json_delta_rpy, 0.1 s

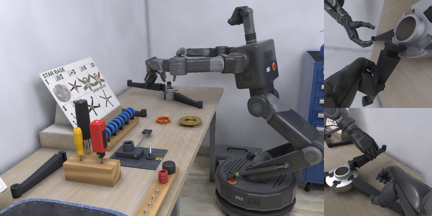R 611 104 87, -29 35 -89, 72 69 4, 49, tips 15 15 124, 21 79 126, 4 79 126, -12 79 121, -28 81 110. L 662 282 80, 56 13 -82, -18 98 3, 27, tips 18 -26 124, 21 -70 125, 4 -67 125, -12 -64 121, -27 -64 109. Base. Camera -627 1805 591, 58 -75 -32, -80 -60 -4

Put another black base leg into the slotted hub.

{"left": {"position": {"x": -0.5, "y": 0.3, "z": -1.9}, "grip": 0.13}}
